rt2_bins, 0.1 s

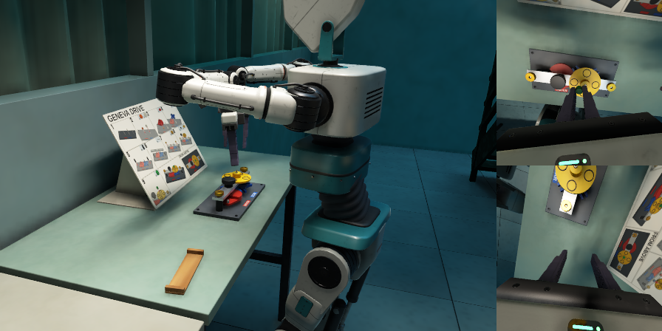R 458 -110 127, 0 1 -100, 91 41 1, 60. L 341 74 129, -11 -5 -99, 50 -86 -1, 16. Base. Camera -357 1173 541, 48 -82 -31, -86 -51 3

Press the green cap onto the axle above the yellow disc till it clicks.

0 128 128 128 128 128 128 135 128 124 123 128 128 128 255 128 128 128
